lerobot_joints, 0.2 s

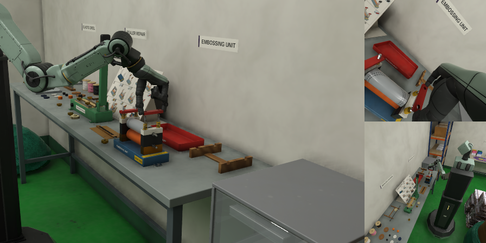R joints -38 36 84 25 -90 -48, 550 485 202, 13 1 -99, -1 100 1, 52, tips 20 5 149, 19 99 150, 8 54 76, -14 51 67. Torso joints 688. Base. Camera 1737 -220 534, -79 55 -26, 57 82 3
{"j1.pos": -38.0, "j2.pos": 36.0, "j3.pos": 83.7, "j4.pos": 24.8, "j5.pos": -90.0, "j6.pos": -48.2, "grip.pos": 45, "thumb_x.pos": 19.5, "thumb_y.pos": 5.0, "thumb_z.pos": 148.6, "index_x.pos": 19.5, "index_y.pos": 98.7, "index_z.pos": 149.7, "middle_x.pos": 8.2, "middle_y.pos": 54.0, "middle_z.pos": 75.8, "ring_x.pos": -13.5, "ring_y.pos": 51.3, "ring_z.pos": 67.4, "t1.pos": 687.5, "forward.pos": 0.0, "left.pos": 0.0, "turn_left.pos": 0.0}

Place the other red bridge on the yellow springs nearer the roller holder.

{"j1.pos": -37.8, "j2.pos": 35.6, "j3.pos": 83.5, "j4.pos": 24.9, "j5.pos": -89.5, "j6.pos": -48.6, "grip.pos": 32, "thumb_x.pos": 20.3, "thumb_y.pos": 19.0, "thumb_z.pos": 148.5, "index_x.pos": 20.0, "index_y.pos": 87.1, "index_z.pos": 149.0, "middle_x.pos": 8.2, "middle_y.pos": 53.2, "middle_z.pos": 76.4, "ring_x.pos": -13.5, "ring_y.pos": 50.5, "ring_z.pos": 67.9, "t1.pos": 687.6, "forward.pos": 0.0, "left.pos": 0.0, "turn_left.pos": 0.0}
